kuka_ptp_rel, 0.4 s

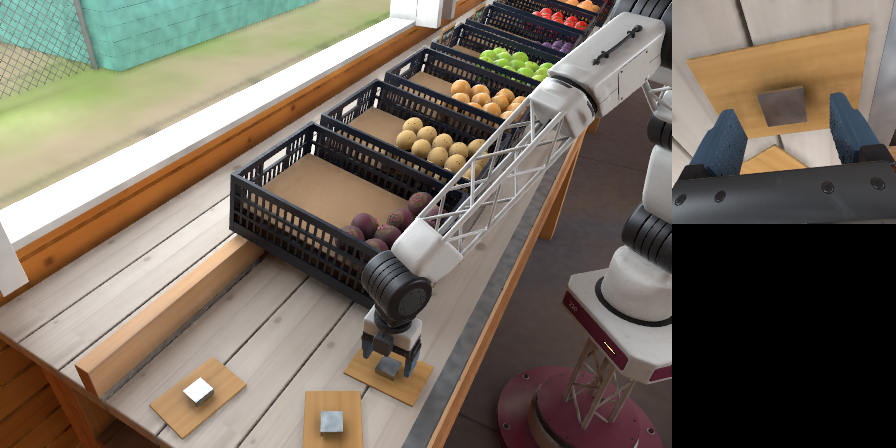R joints -14 16 22 93 0 49 149, 837 201 45, 0 0 -100, -71 71 0, 76. Camera 1093 799 824, -20 -79 -58, -97 24 0

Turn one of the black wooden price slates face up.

PTP_REL {A1 0.02, A2 0.21, A3 0.24, A4 0.05, A5 0.00, A6 -0.51, A7 -0.01}
